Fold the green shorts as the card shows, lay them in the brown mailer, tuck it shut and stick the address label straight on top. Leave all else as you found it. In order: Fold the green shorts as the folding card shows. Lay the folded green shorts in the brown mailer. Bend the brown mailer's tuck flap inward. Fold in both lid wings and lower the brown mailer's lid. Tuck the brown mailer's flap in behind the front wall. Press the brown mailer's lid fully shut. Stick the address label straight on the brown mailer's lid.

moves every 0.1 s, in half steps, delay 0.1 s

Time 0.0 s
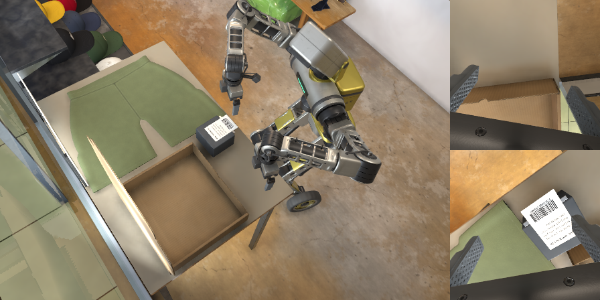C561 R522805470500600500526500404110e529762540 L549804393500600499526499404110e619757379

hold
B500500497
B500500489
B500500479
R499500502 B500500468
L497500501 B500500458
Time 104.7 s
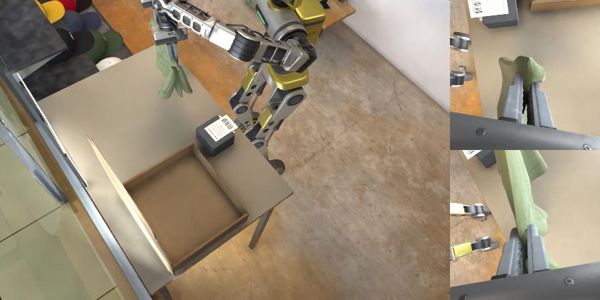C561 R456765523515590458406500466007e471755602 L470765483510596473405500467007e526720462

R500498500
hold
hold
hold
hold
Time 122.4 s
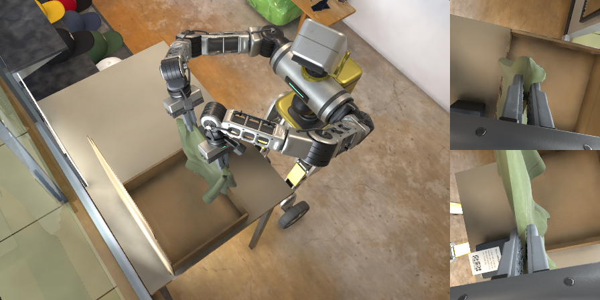C561 R489765413526590464419500441007e482755493 L514765378517596477419500441007e574720374

hold
hold
hold
hold
hold
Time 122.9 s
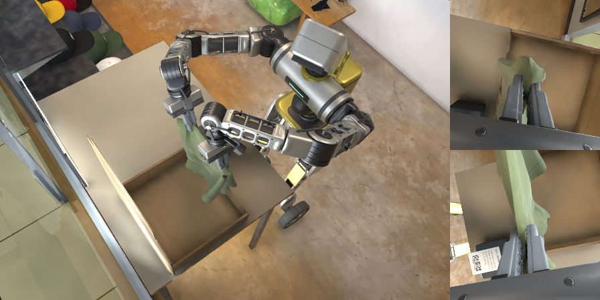C561 R489765413526590464419500441007e482755493 L514765378517596477419500441007e574720374

hold
hold
hold
hold
hold
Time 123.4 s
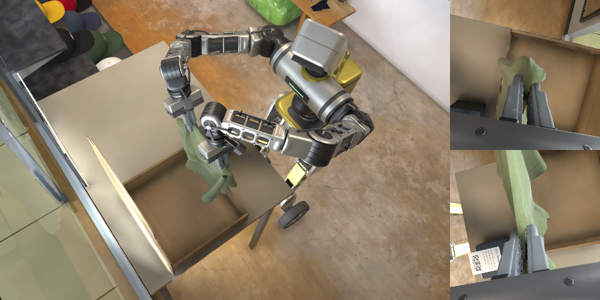C561 R489765413526590464419500441007e482755493 L514765378517596477419500441007e574720374

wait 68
R496500494499500502500 L496500494499500502500
R492500487497500503500 L492500487497500503500
R488500479495500507500 L486502478494500506500
R482502473495500509500 L482502473493502508500
R476504466492500512500 L478504465492502512500
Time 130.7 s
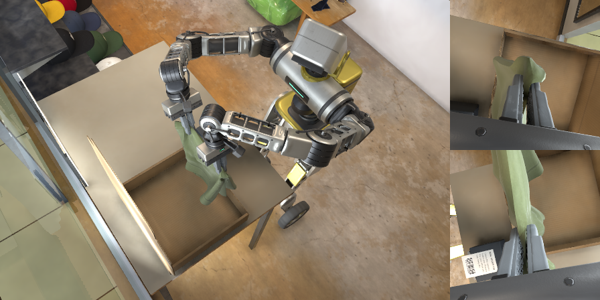C561 R487765410523590462420496441007e482754491 L512765375514595474419496441007e574720374

R474506459489500513500 L475506457491500514500
R472508458489500513500 L473510457491500514500
R470510458491502514500 L471510456491500514500
R472512458491502514500 L472512458489500513500e501504496
R473512461489500513500 L473512461489500513500e501502496
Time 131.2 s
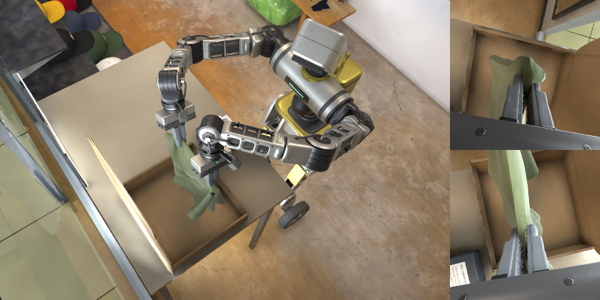C561 R480768399512588455421481442007e484754486 L504768364503594466421482442007e574723372

R474514465489500513500 L474512465489502513500e500506494
R473514467491500514500 L474514465491500514500e500510494
R475516470492500512500 L475516468491500514500
R476516472492500512500 L476516472492500512500
R476516477492500512500 L476516477492500512500
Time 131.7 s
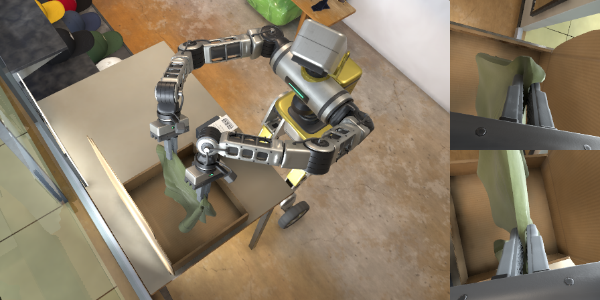C561 R473772389502585447424467444007e485756482 L497772355492591458423467444007e574725370

R478516479492500510500 L476516479492500512500
R477518481492502510500 L478520479492500510500
R477522481492502510500 L477522481492500510500
R479526482492500510500 L478524484492500510500
R480526484492500510500 L480526484492502510500
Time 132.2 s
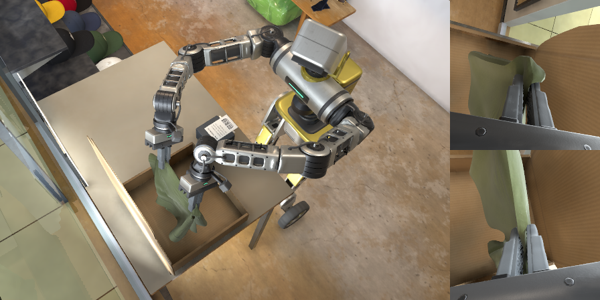C561 R466777384494581441427456447007e485759481 L491777349483586452427457447007e572728369

R480528484494500511500 L481530483493502508500
R482530485495500509500 L481532483493500508500
R482534485493500508500 L482534485493500508500e491512501
R483536488493500508500 L483534488495500509500
R483536488495500507500 L485534488495500509500
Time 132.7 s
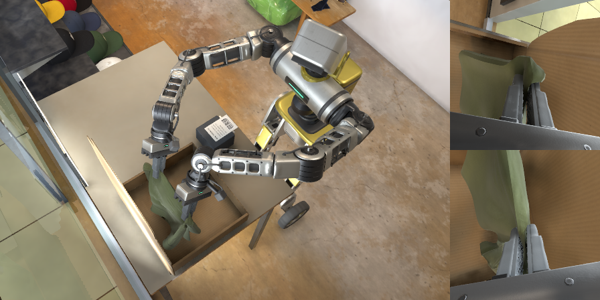C561 R461786379488576437432447450007e485764481 L486786345477582447430448450007e570733369

R485536488495500507500 L488536487493500508500
R490532492495500507500 L489532490495500507500
R493526495496500505500 L491526495496500505500
R495518496 L495518496
R497514497499500502500 L497514497497500503500
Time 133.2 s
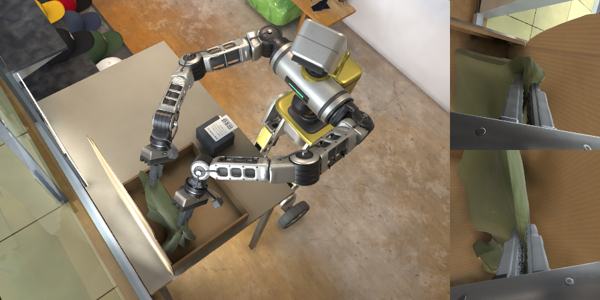C561 R458795377484573434435442451007e486770481 L482795342472578444434442452007e568738368

R498506499
hold
hold
hold
hold
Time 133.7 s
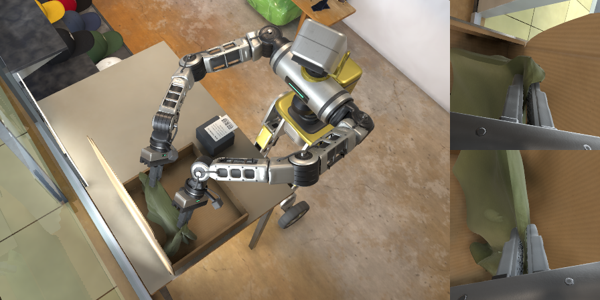C561 R458796377484573434435442451007e486771481 L482796342471577444434441453007e568739368

L501498498
R501498503
hold
R500498500
hold
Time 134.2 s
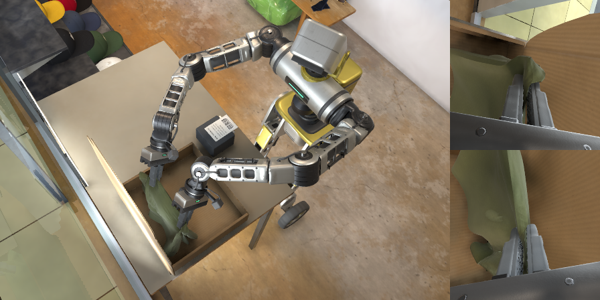C561 R458796377484573434435441451007e486771481 L482796342471578444434441453007e568739368

hold
hold
hold
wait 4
R503504503 L502502501
R505508504 L505508504
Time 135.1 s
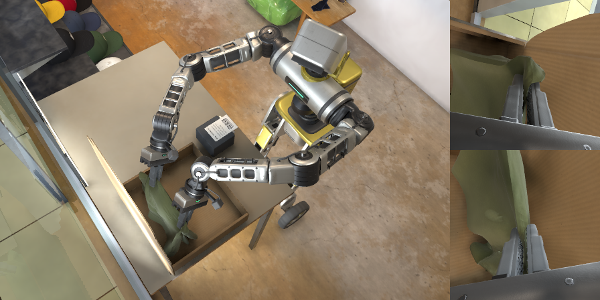C561 R458796377484573434435442451007e486771481 L482796342471577444434441453007e568739368

R510516508 L511516506
R515520512 L516520510
R520522516 L521520514
R523522519 L524520517e511490493
R527522520 L529520521500498500500
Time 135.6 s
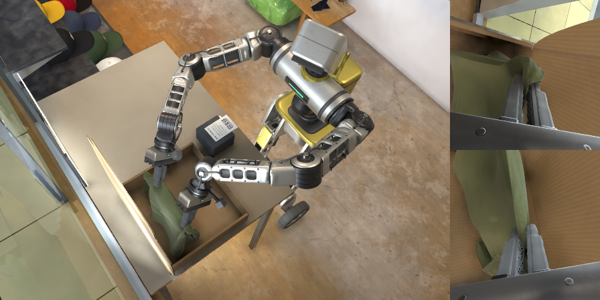C561 R461800379483573434435441451007e485773485 L485800344471577444434441453007e570739366

R530520523 L532520524
R535518527 L536520525
R539518528 L539518527
R539516528 L539514527
R537514528 L538512526
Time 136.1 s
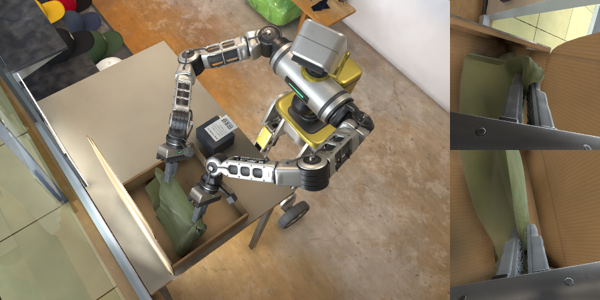C561 R470806385483573434435441452007e484777493 L494806350471577444435441452007e574736363

R530510523500500500500 L531510521e510488497
R520504516 L522506516
R510502508 L510502508
hold
L501500498
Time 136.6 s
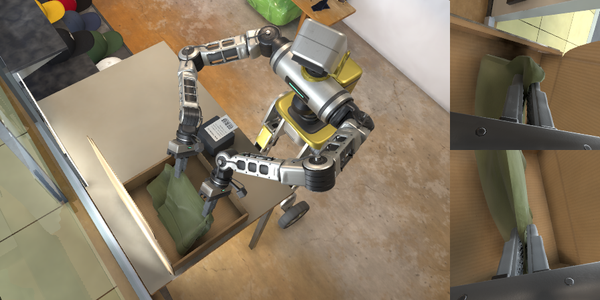C561 R477808390483573434435441452007e484779498 L501808356471577444435441452007e577734362

hold
hold
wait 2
R501506503 L502506501
R505514504 L505514504
R508524507 L509524505
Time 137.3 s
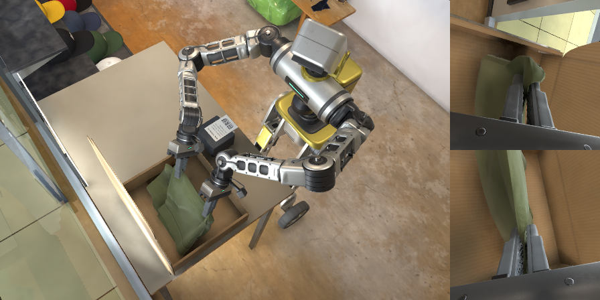C561 R477808390483573434435441452007e484779498 L501808355472578444435441452007e577734362

R512530508 L512530508e499522491
R515538512 L515536512e501534485
R516542514 L517542512
R518544515 L519544513
R520542516 L521542514
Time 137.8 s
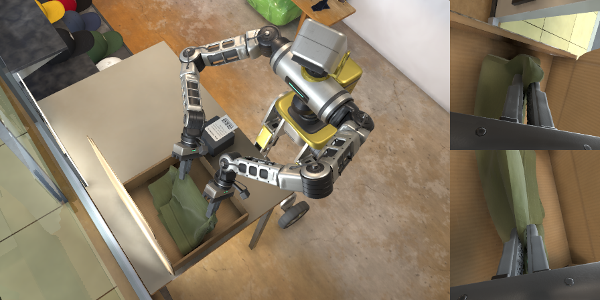C561 R480817393483573434435441452007e485784501 L505817358472578444435441452007e576740359

R522540516 L523540514501500498500
R524540517501500498500 L524542517
R523540519503500497500 L526540517501500498500e498528495
R525540519503500497500 L526540517503500497500e504536489
R524536517503500497500 L524534517503500497500e506532489
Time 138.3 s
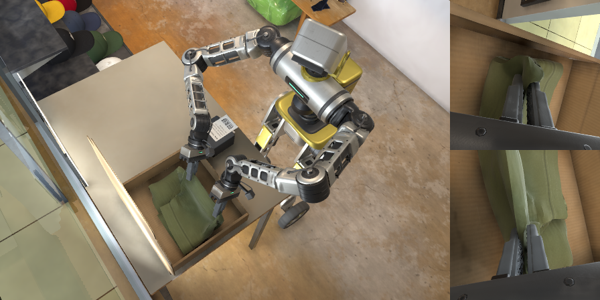C561 R486829397484574434434443451007e487790505 L511829362473578444434442452007e576747358

R522530516 L522530516501500496500e499520497
R516522514501500496500 L517522512501500496500
R509514510 L512514508
R505508504 L505508504
hold
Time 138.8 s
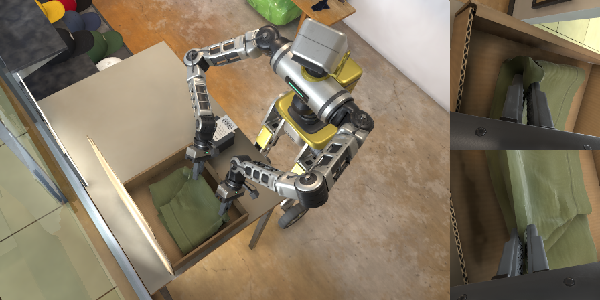C561 R492836401486575435433445450007e488793508 L516836366475580446432446451007e576752357

hold
hold
R498500499502500501508 L499500497500500500509
R497500497502500501519 L497500497500500500520
R495500496 L495500496
R495500496500500500506 L495500496500500500505
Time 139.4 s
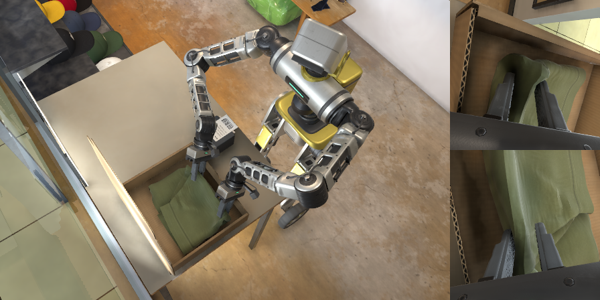C561 R492836401486576436433445450026e488793507 L516836366475580446432446451027e576752357

R495498496 L495500496
R495498496
L496500499
R500498500 L498498499
R503490503 L503490503
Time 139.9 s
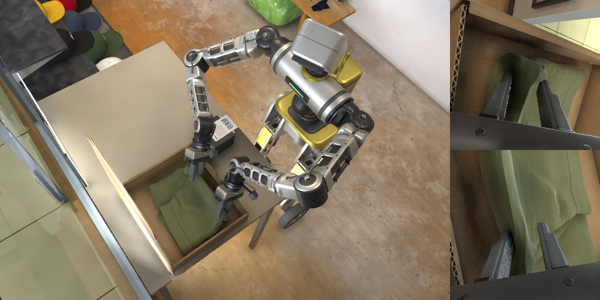C561 R490836400486576436433445450032e488793507 L515836365475580446432446451032e575752357

R506480508 L507478509
R510468514 L510466514
R513458517 L513458517
R517454519 L515454518
R519454519 L519454519
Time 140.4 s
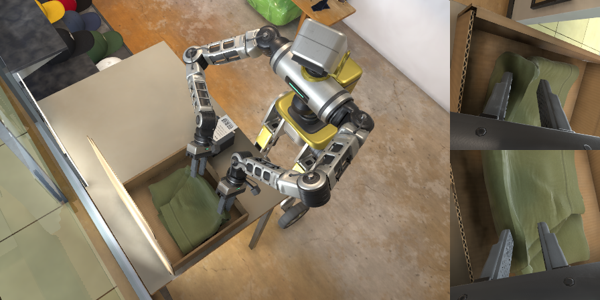C561 R492829403486576436433445450032e487790509 L517829368475580446432446451032e577748357

R521456520 L521454520
R524456521 L524456521e513466500
R527454524 L528456523e511466504
R529456525 L530456523
R526462522 L528462523
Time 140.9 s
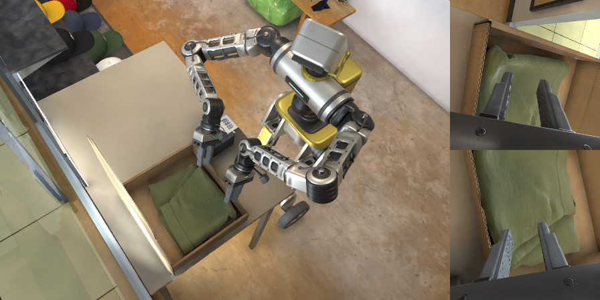C561 R499817409486576436433445450032e486786512 L523817373475580446432445451032e581740356

R523468519 L523468519
R519476513 L518476515
R514484509 L511484510
R507492505 L505492504
L502498501
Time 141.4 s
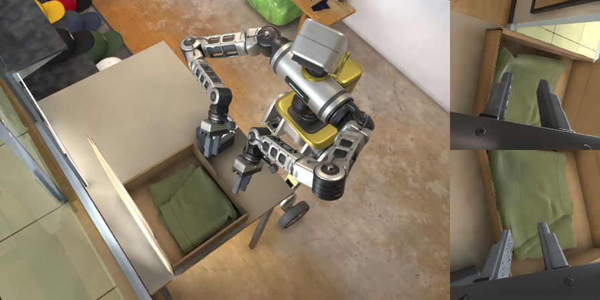C561 R504809413486576436433445450032e485783513 L529809378475580446432446451032e583735357

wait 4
L499502502
hold
hold
hold
R492496499497502497500 L495494496
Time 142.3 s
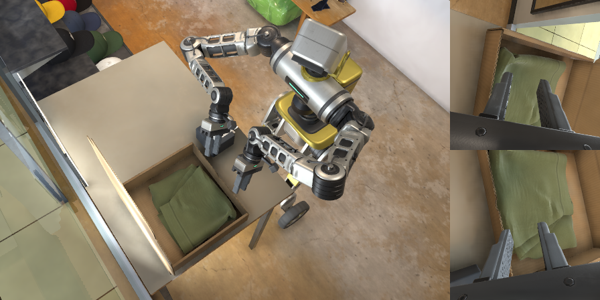C561 R505809413486576436433445450032e485782513 L529809378475580446432446451032e583735357

R484494498493504495503 L488486492499502502503
R475492498491506495500 L481476487500502506500
R469488498487508493506 L474468483499502508503
R459482496484510490500 L466458475497504508500
R448480497481510487504 L461452473497506509503
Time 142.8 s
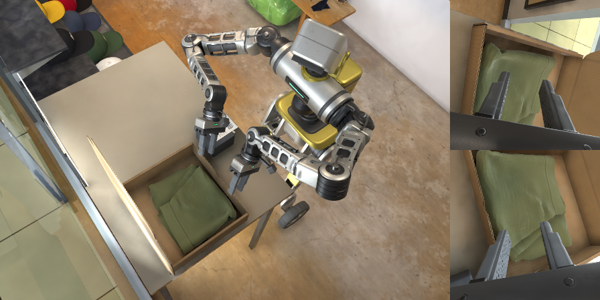C561 R499806413487571431428445458038e485783518 L524803375471579446434443452038e586733356

R444480497479512486500 L459448471496504511500e517480500
R442478497477512488503 L457446470498504512503e516480502
R442478497477512488500 L456444470499506510500
R442478497479514488503 L456446470497506509503
R444478497479514486500 L457446470496504511500
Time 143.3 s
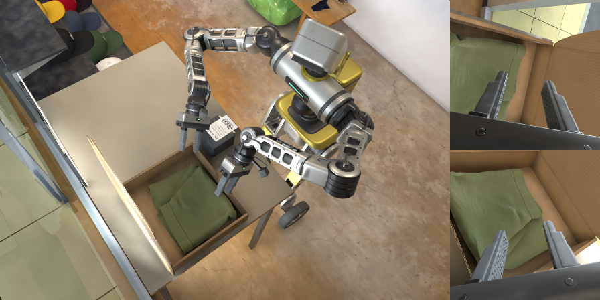C561 R483800412486557419417448478048e487783527 L513788367461574446437435457047e590729356

R442478497477512486504 L457446470496504511503
R442478497477512488500e504496514 L457446470498504512500
R442478497479512488503 L457446470498504512503
R441476498479512486500 L457446470496506511500
R443478499479514486503 L457446470496506511500e500490506
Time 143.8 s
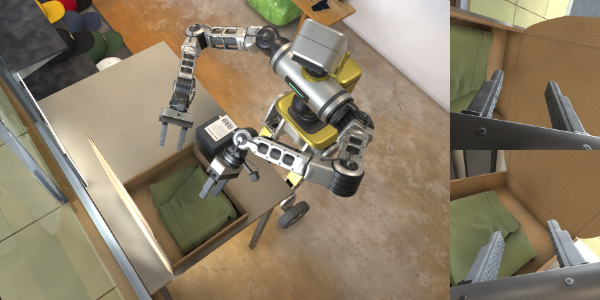C561 R467794411482542411410457497055e489783530 L501774359451568446443428461053e591727356

R441478498479514488500 L457446470498504512500e497490508
R442478497477512488504 L457444470498504512506e494494506
R442478497477512486500 L456444470496506511500e492496506
R441478498479514486503 L457446470496506511503e489496507
R441478500479514488500 L457446470496504511500
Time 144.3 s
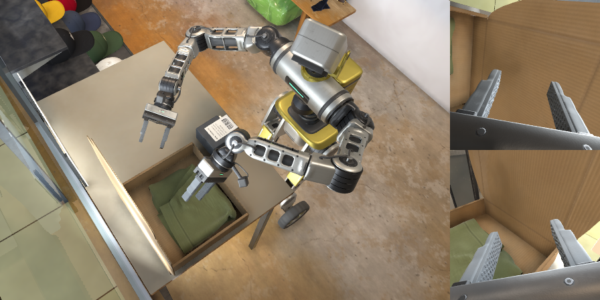C561 R451788410476526406406470516065e489784530 L489759351442561446449421466062e590725358

R441478498479512488504 L457446470498504512500
R441478500479512486500 L457446472498506512500
R441478500477512486503 L457444470496504511505
R442478501479514488500 L459446471496504511500
R445480500481514489500 L461448473496504511500
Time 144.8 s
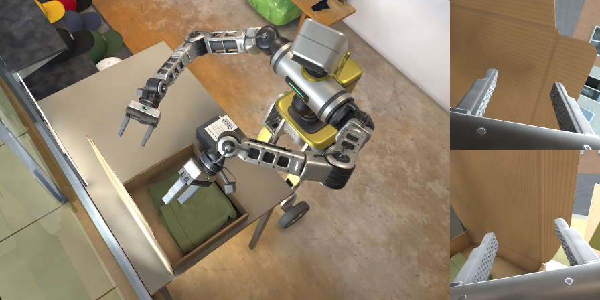C561 R435782410467510406406487532072e488787525 L477744343434554447456416469067e585725361

R451482500482510490500 L466456475497504509500
R460486499484508490503 L473464480497504508503
R470490500489506494500 L479474486498502506500
R480492502493504495500 L486482491500502506500
R491498501 L493490495
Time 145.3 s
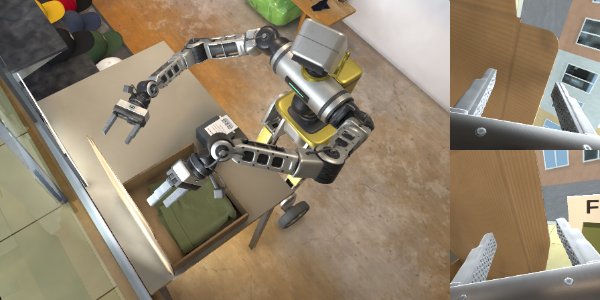C561 R424778410460500408408500540075e488790519 L470734337429548449461412473070e579726365

hold
hold
hold
L497502497
L492504493500500500497
L484508490500500500497
